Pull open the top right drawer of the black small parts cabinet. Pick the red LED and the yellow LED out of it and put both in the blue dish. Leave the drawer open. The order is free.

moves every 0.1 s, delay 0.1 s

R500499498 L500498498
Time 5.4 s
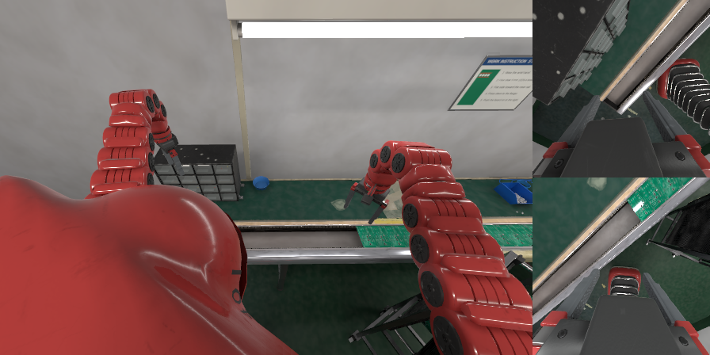C546 R580647345500600500571500430080e575575296 L409635392500600500572500430080e420569343

L502501500501498499500
L505504505504495499500
L510508511507491498500
L514511517510488497500
L515512521512485495500
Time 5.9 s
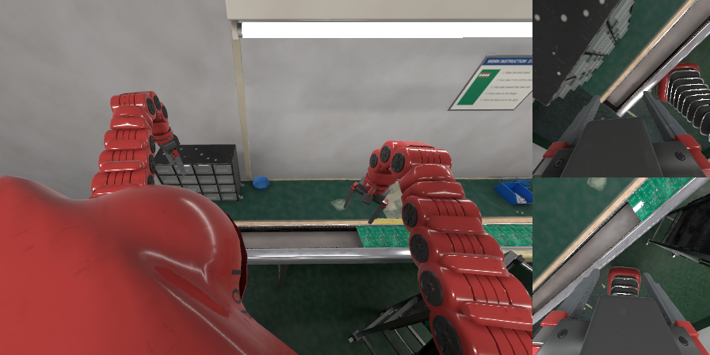C546 R580647346500600500571500430080e575575296 L411637394501600503575501434080e420571343

L517513523513484495500
L517515524513483494500
L517515524513482495500
L519515524514482494500
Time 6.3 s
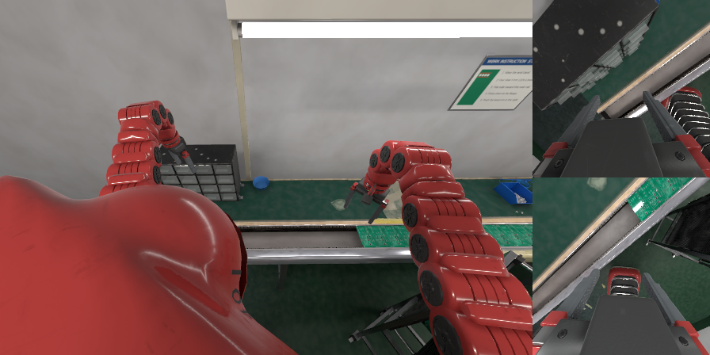C546 R580647346500600500571500430080e575575296 L416642401504599517585505448080e421579341

L520515524515482495496e517533492
L521513521514485495500e525541495
L521510517512488496500e538547500
L519511510509489497500e547547504
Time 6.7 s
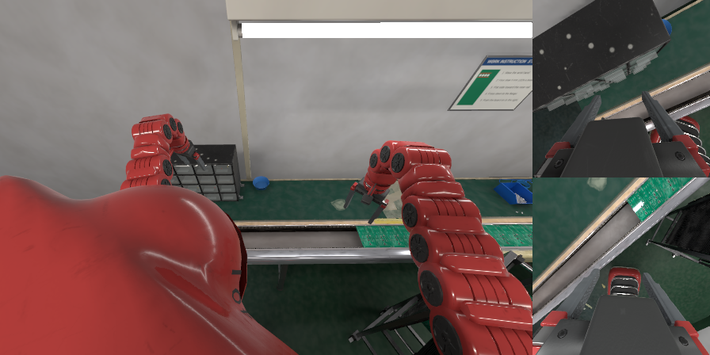C546 R580647346500600500571500430080e575575296 L423648410505595532594506467076e427589339

L517512507508489497500e551543505
L523517505509488496500e561542504
L530521504510486496500e571541503
L536525503510485496500e577542500
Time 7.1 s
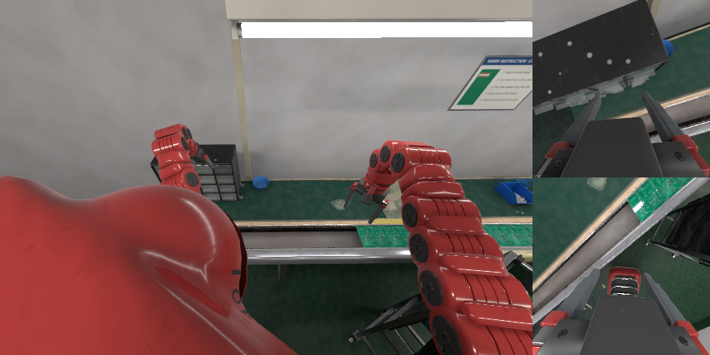C546 R580647346500600500571500430080e575575296 L430652414505589544598504481076e448607340

L539528502510484496500e574541496
L534527504508487498500
L524524508506491499500
L513519513503495500500e512523502
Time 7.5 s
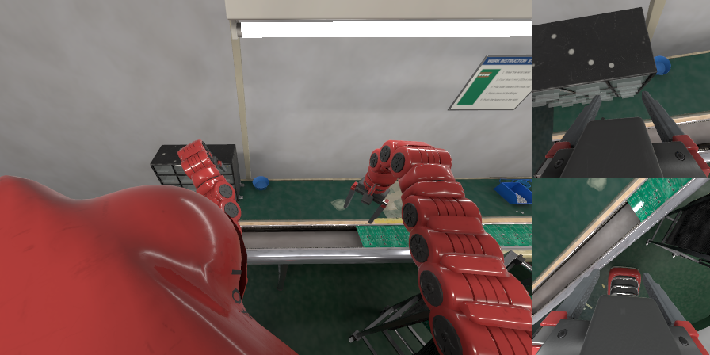C546 R580647346500600500571500430080e575575296 L441660415502585553600500497076e465616339

L506515515
L501509512
L501504507501499500500
hold
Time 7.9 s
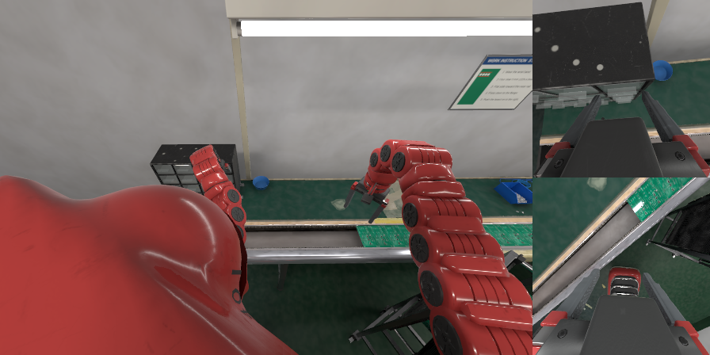C546 R580646346500600500571500430080e575574296 L444666420499583555600500501076e467622340

L501499499
hold
hold
L500499498
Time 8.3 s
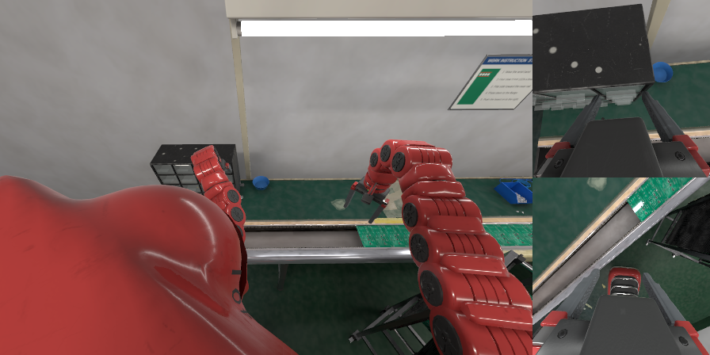C546 R580646346500600500571500430080e575574296 L445666421499583556600500502076e467622340

L500499498500500500472
L501499498
L502498499
hold
hold
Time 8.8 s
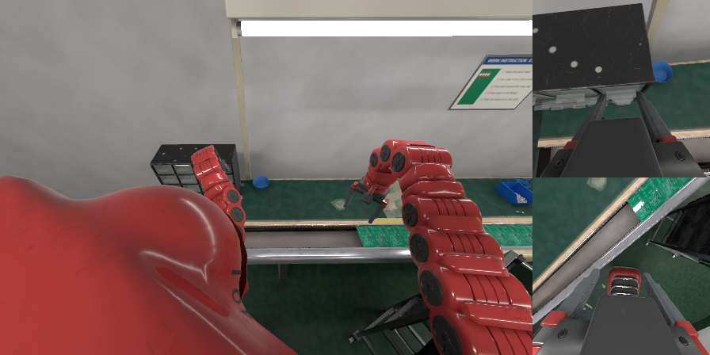C546 R580646346500600500571500430080e575574296 L445666421499583556600500502055e467622340

L501498493
L501498485
L502497473500500501490
L502497463500500501500
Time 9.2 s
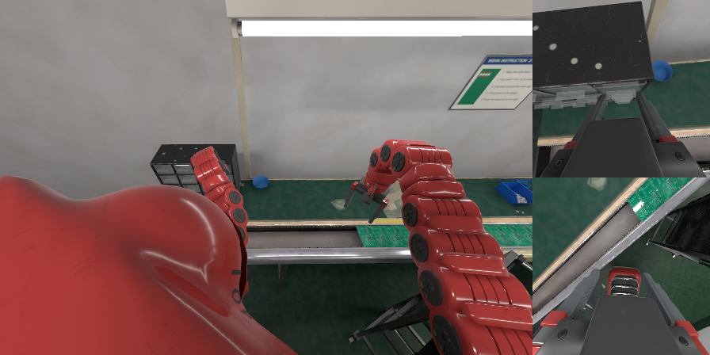C546 R580646345500600499571500430080e575574296 L445666418500583556600499501055e469623339

L502498456
L502498452
L502498452
L502498454
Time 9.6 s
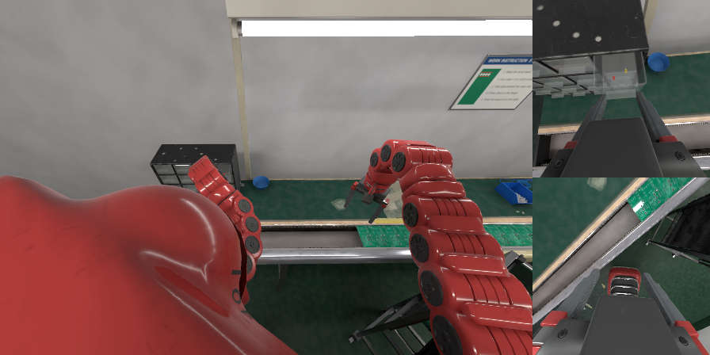C546 R580646345500600499571500430080e575574296 L445666404500582557600499501055e477625332

L502498461
L502498470e514501488
L502498480e512498492
L501498489e508496497
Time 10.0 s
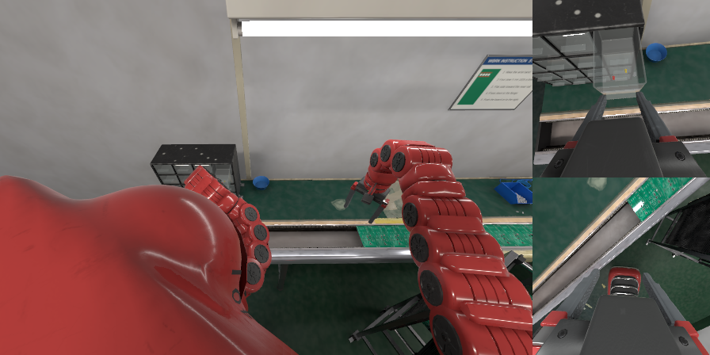C546 R580646345500600499571500430080e575575296 L446666392501583556600499501055e482627327

hold
hold
hold
hold
L502498498500500501513
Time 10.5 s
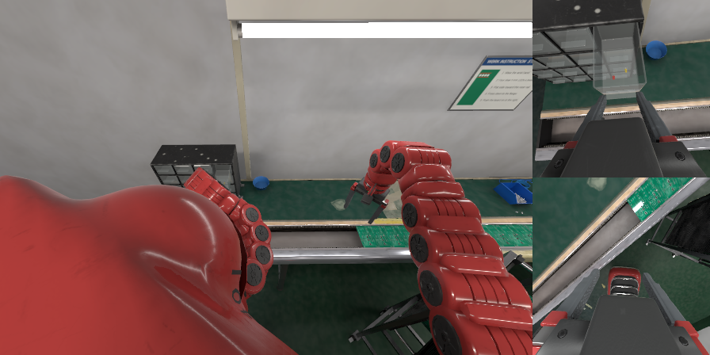C546 R580647346500600500571500430080e575575296 L445667391500583556600499501055e483626326

hold
hold
hold
L499496499
R499498498 L498487497
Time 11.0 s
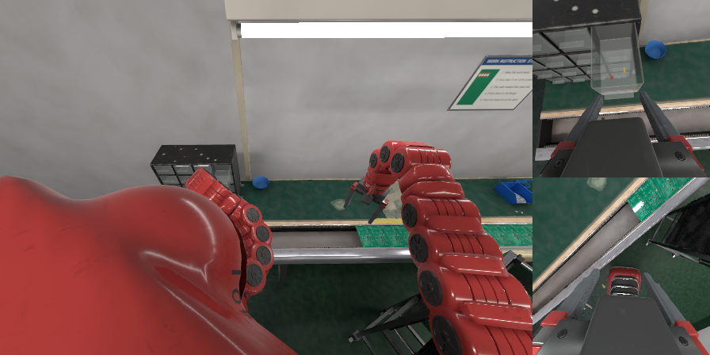C546 R580647346500600500571500430080e575575296 L446667391500583556600500501068e483626326

L498476498500500501460e503485507
L498465502500500501460e501476513
L498462511500500500460e497470518
L494472526499500500460
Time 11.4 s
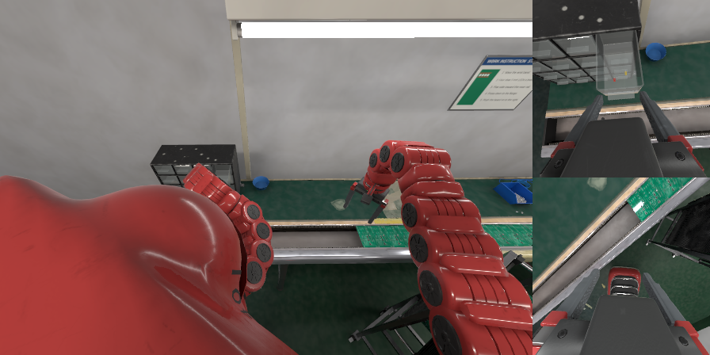C546 R580647346500600500571500430080e575575296 L445661391499583556600501501066e484622328

L491487537499499500464
L492502535498500501500
L495509525498500500500
L498508512
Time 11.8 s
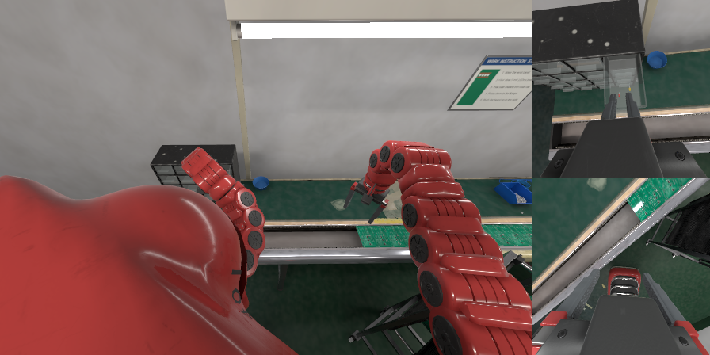C546 R580647346500600500571500430080e575575296 L443655401498584554600501502015e478616335

hold
hold
hold
hold
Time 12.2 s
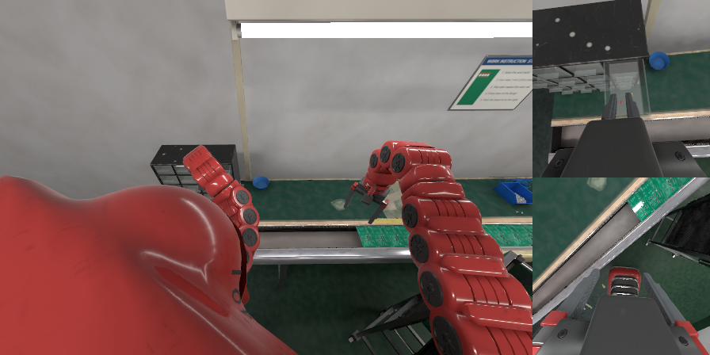C546 R580647346500600500571500430080e575575296 L443657405498585553600501502015e476617336

hold
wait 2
L500497497
hold
hold
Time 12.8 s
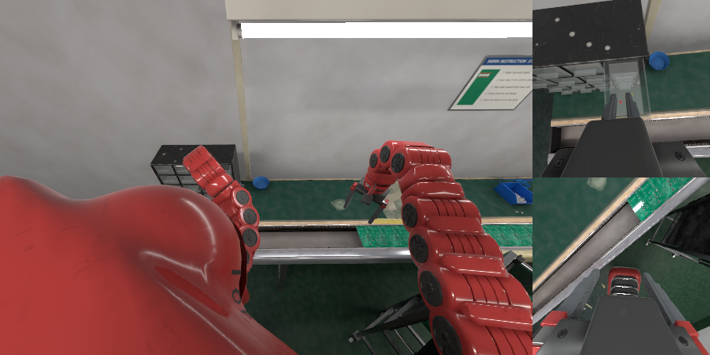C546 R580647346500600500571500430080e575575296 L443657405498585553600501502015e476617336

hold
L499508499498500500500
L499519499497500500500
L498529499495500500500
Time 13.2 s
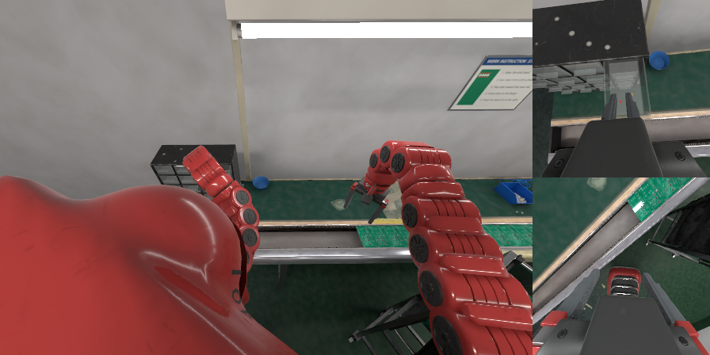C546 R580647346500600500571500430080e575575296 L442659405498585552600501502015e476617336

L498533499494500499500
L497529499495499499500
L498523498496500499500
L498516499498500500500
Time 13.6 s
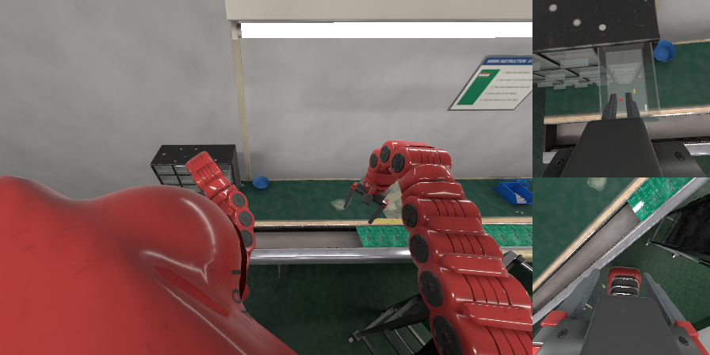C546 R580647346500600500571500430080e575575296 L442670405499589546600500502015e473622336

L499511499498500500500
L500506499
hold
hold
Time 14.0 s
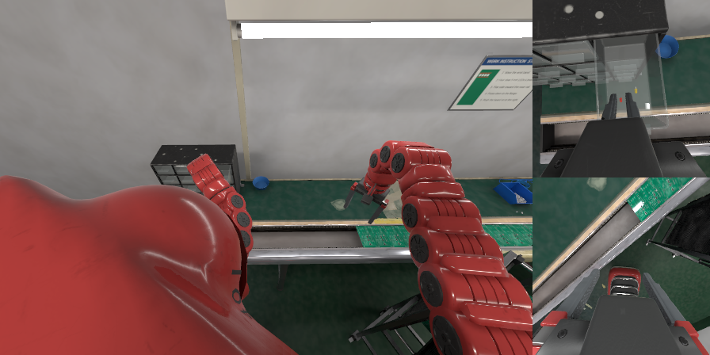C546 R580647346500600500571500430080e575575296 L442674405499590544600500502015e471625336

L500501498500500500485
hold
hold
hold
L500499498
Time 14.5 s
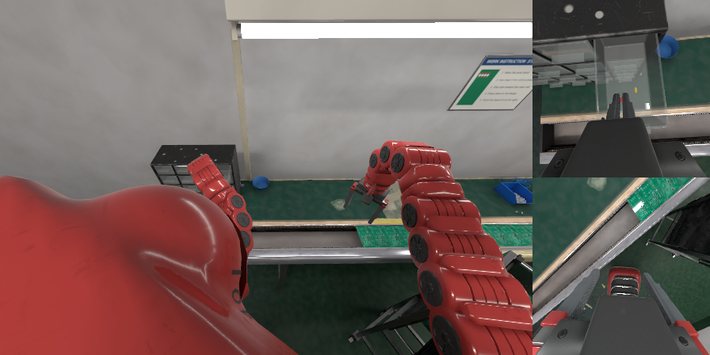C546 R580647346500600500571500430080e575575297 L441674405499590544600500502004e471625337

L500490498502500500500
L500478498504500500500
L500464499506500501500
L499456499507500501500
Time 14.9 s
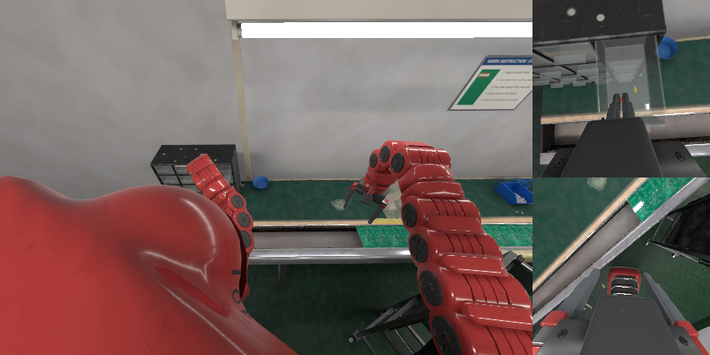C546 R580647346500600499571500430080e575575296 L442671404499589546600500502004e472624336

L500458499506500501500
L500466499505500500500
L500479499
hold
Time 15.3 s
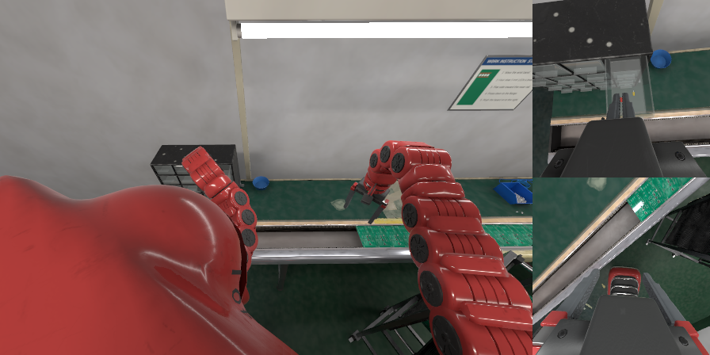C546 R580647346500600500571500430080e575575296 L441658405498585552600501502004e474619336

hold
hold
hold
L510497503501500500500
L521497509
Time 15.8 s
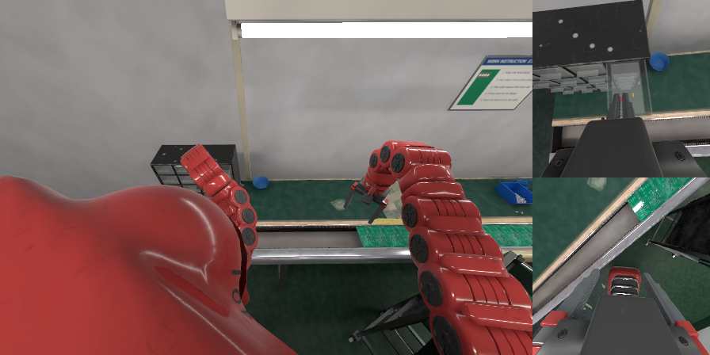C546 R580647346500600500571500430080e575575296 L441656405499585553600500502004e474618337

L536497516502501500500
L546497522503501500500e525503504
L553498527504502500500e526506504
L554499531504502500500
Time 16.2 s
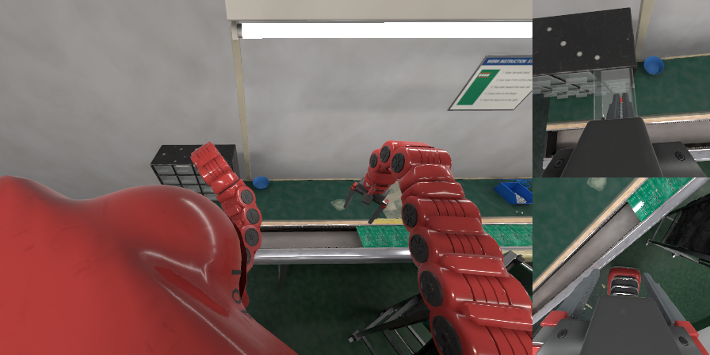C546 R580647346500600500571500430080e575575296 L451656410499584554600500501004e480618337

L551503537506502500500
L547506542507503499500
L543510545509503499500
L540513547509504499500
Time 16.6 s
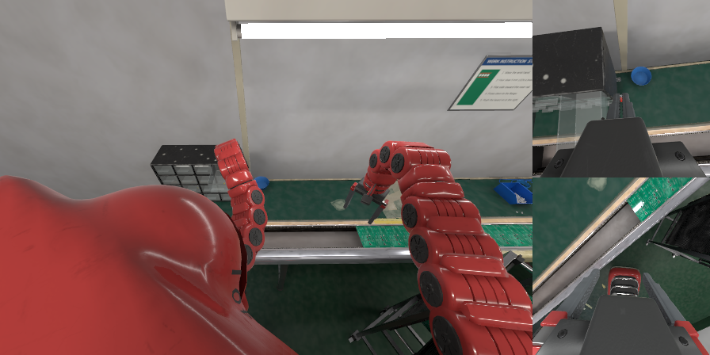C546 R580647346500600500571500430080e575575296 L468657422500582557600501499004e485619340

L539515549510504499500
L538515549511504498500
L536515547510504498500
L533514544510504498500
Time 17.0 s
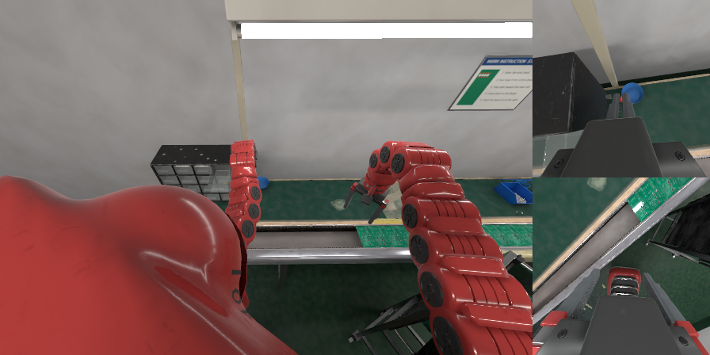C546 R580647346500600500571500430080e575575296 L481663439502577564600501496004e482621346

L525511535508503498500
L518507525506503498500
L510502513
hold
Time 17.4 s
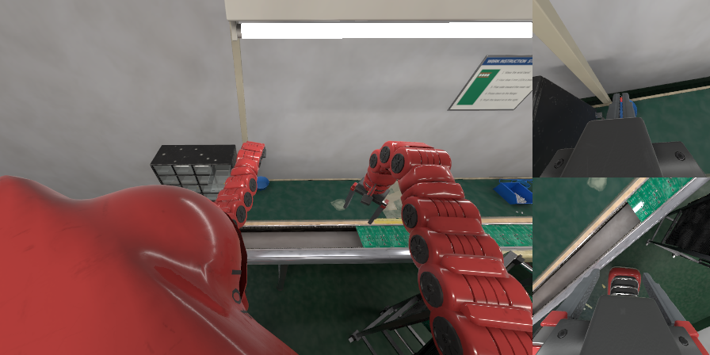C546 R580647345500600500571500430080e575575296 L491668452505571571600501492004e479618354

hold
L500497499
R500499498
hold
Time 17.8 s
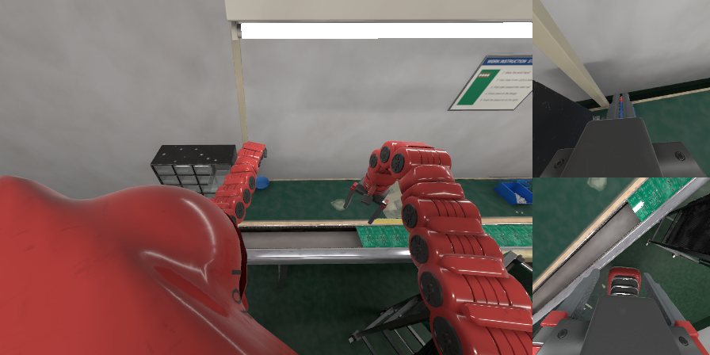C546 R580647345500600500571500430080e575575296 L492668454507570571600500491004e478618355

hold
hold
R500501498e500503502 L500501498e499501502
R500506498e500508502 L500506498e499506502
R500513498e500514502 L500513498e500513502
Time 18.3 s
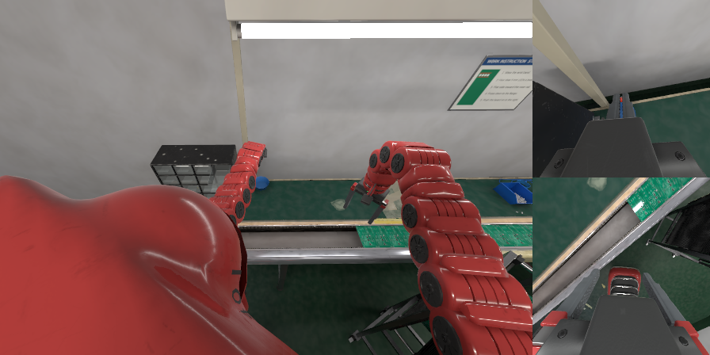C546 R580647345500600500571500430080e575575296 L492668454506570572600500491004e478617355

R500520498e500520502 L500519499e500519502
R500526498e500525502 L500525499e500524502
R500532498e500530502 L500530499e500529502
R500533498e500532502 L500532498e500530502
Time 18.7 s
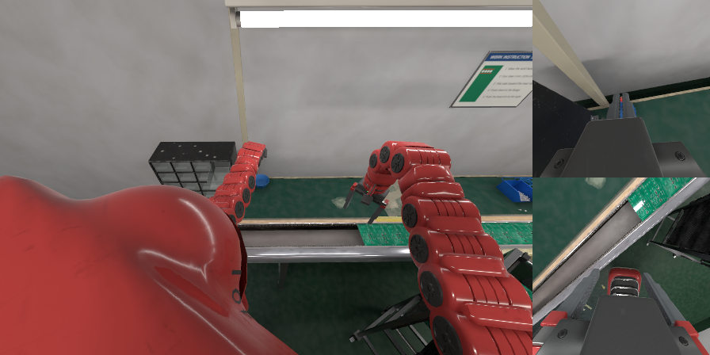C546 R580647345500600500571500430080e575575296 L492668454506570572600500491004e478617356

R500531498e500531502 L500530498e500529501
R500529498e500530501 L500529498e500528501
R500528498e500529502 L499527498e500528502
R500527498e500529502 L500527498e500527502
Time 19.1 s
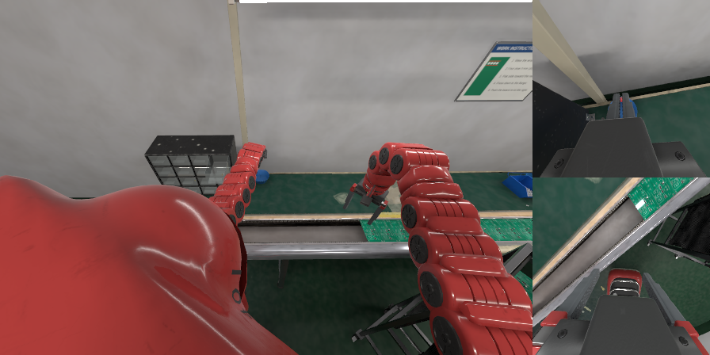C546 R580648345500600500571500430080e575575296 L492669454506569572600500491004e478618356

R500527498e500529502 L500526498e500527502
R499527498e500529502 L500526498e500527502
R500527498e500528502 L500526498e500527502
R500527498e500528502 L500527499e500527502
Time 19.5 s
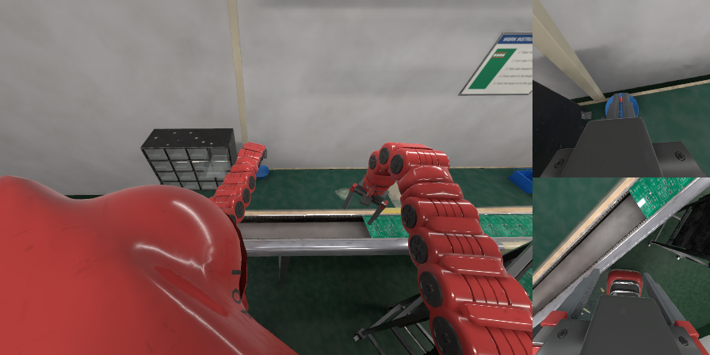C546 R580648345500600500571500430080e575576296 L492669454506570572600500491004e478618356

R500528498e500529502 L500527499e500528502
R500528498e500529502 L500527499e500528502
R500528498e500529502 L500527498e500528501
R500528498e500529502 L500527498e500528501
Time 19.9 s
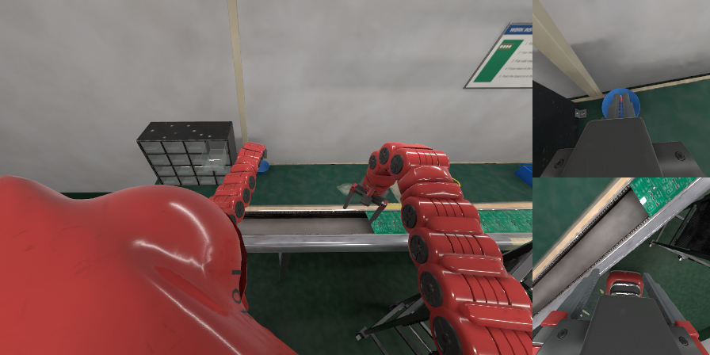C546 R580648345500600500571500430080e575575296 L492669454507570572600500491004e478617356

R500527498e500529502 L500526498e500528501
R500524498e500527502 L500523499e500526501
R500519498e500523502 L500518499e500522501
R500512499e499516503 L500512499
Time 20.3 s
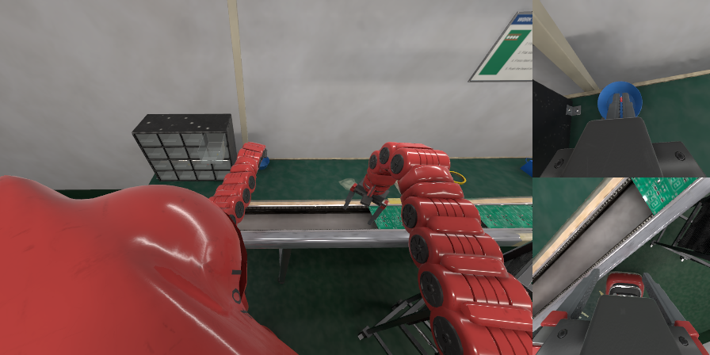C546 R580648345500600500571500430080e575575296 L492669454506570572600500491004e478617356

Re500509502
hold
hold
hold
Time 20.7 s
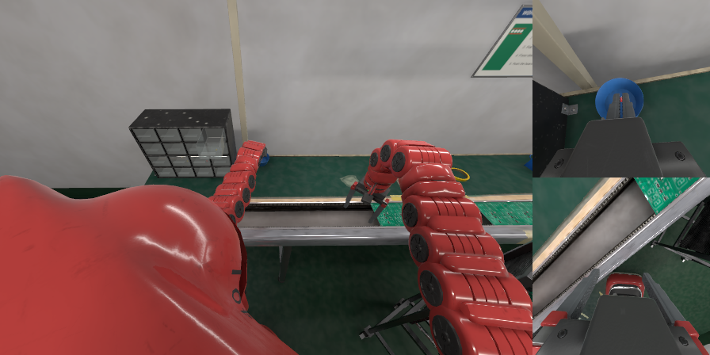C546 R580646346500600500571500430080e575575296 L492667454506570572600500491004e478617356

hold
hold
R499499498 L500507502502500500500
L500516506503500500500
L501523509503500500500
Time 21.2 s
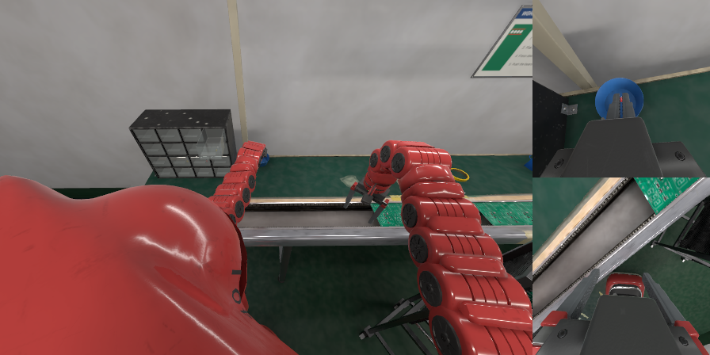C546 R580647346500600500571500430080e575575296 L492668455506569572600500491004e478617356

L500525508503499500500
L500521506
R500499498 L500516504
L499509502
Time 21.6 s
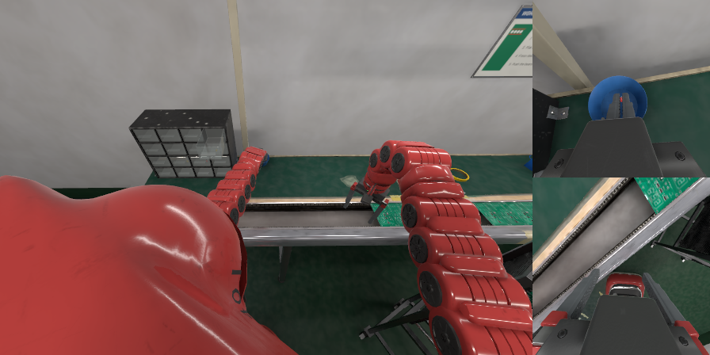C546 R580647346500600500571500430080e575575296 L493677458506567574600500491004e478618359

hold
hold
hold
hold
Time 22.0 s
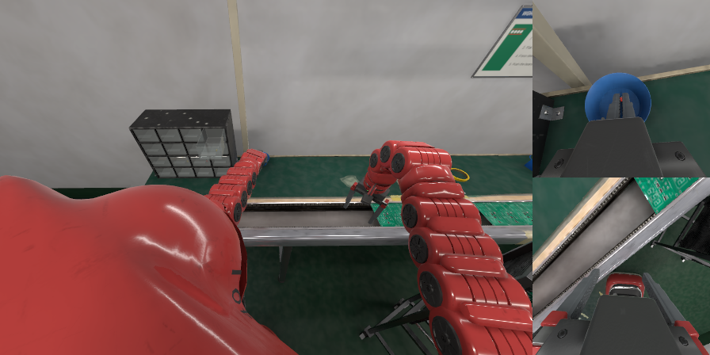C546 R580647345500600500571500430080e575575296 L493680459506567574600500492004e479617361

hold
hold
L500497497
hold
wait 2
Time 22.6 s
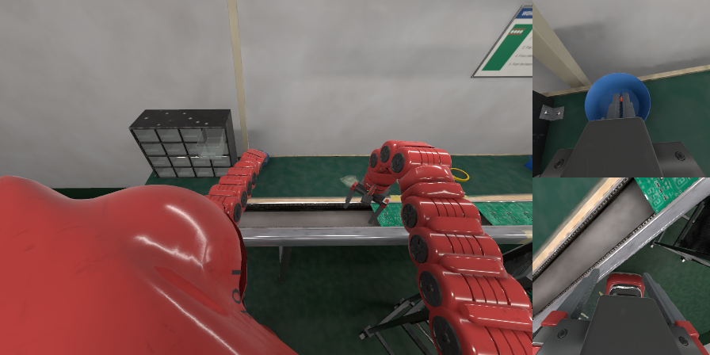C546 R580647345500600500571500430080e575575296 L493679459506567574600500492004e479617361

hold
L500498498500500499511
hold
hold
hold
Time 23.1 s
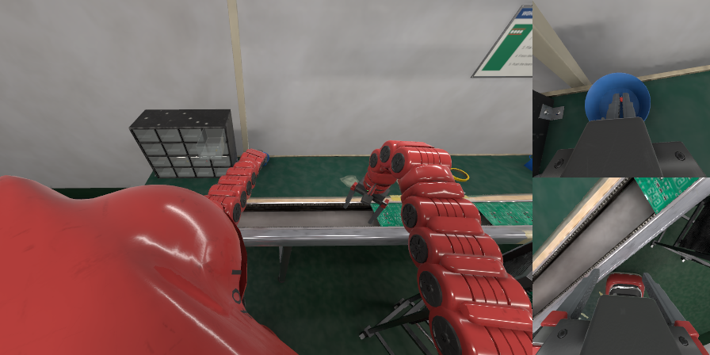C546 R580647345500600500571500430080e575575296 L493679459506567574600500492012e478617361

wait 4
R500498498 L500497498
R500494498e500493502 L500493498e502492502
R500488498e500487502 L500487498e502486502
R500480498e500480502 L500479498e502479502
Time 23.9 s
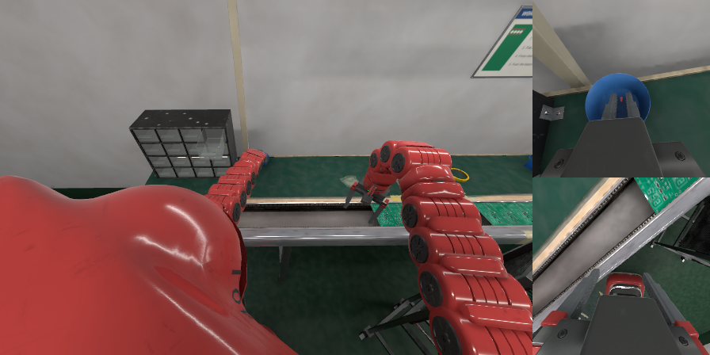C546 R580647345500600499571500430080e575575296 L493679459507567574600499492015e478617361

R500474498e500475502 L500473497e501474502
R500468499e500471502 L500467497e500471501
R500465499e500469502 L499464497e500470500
R500465499e500469502 L500465498e500469501
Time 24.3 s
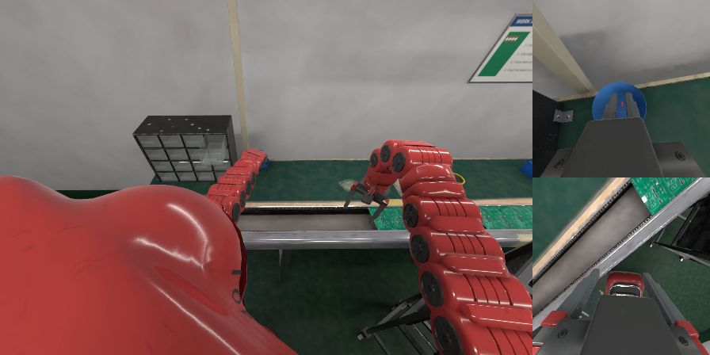C546 R580646345500600500571500430080e575576296 L493678459506567574600500492015e478618361

R500470498e500472502 L500469498e501471502
R500472497e500473502 L500472498e502471502
R500472498e500472502 L499472498e502471502
R500471498e500471502 L500471497e502470502
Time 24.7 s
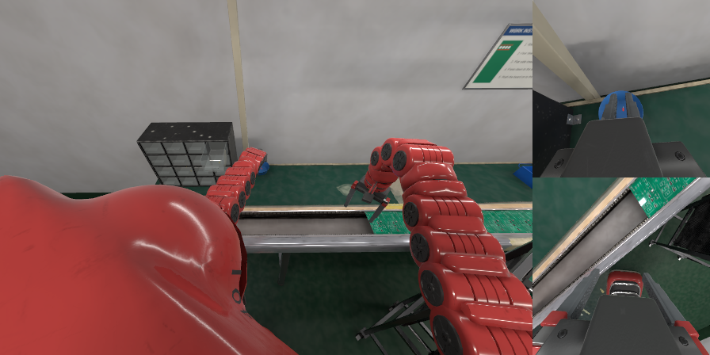C546 R580645345500600500571500430080e575575296 L493677459506567574600500492015e478618361

R500469498e500470502 L500468497e502469502
R500469498e500470502 L501468497e502468502
R500470498e500470502 L500469498e502468503
R500470498e500470502 L500470498e502468503
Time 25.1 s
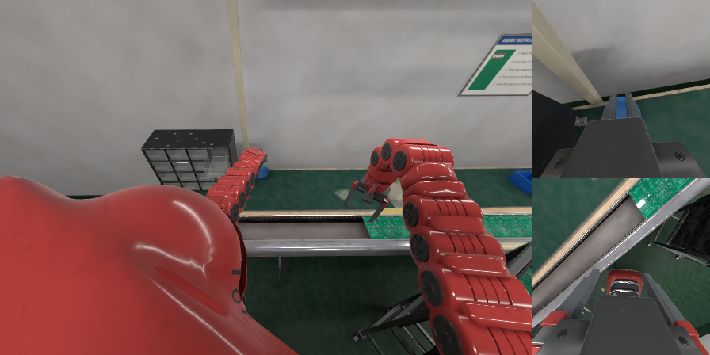C546 R580645346500600500571500430080e575575296 L493677459507567574600499492015e478618360

R500470498e500470502 L500469498e502469502
R500469498e500470502 L500468498e502469502
R500469498e500470502 L500468497e501469502
R500470498e500471502 L500469497e501469502
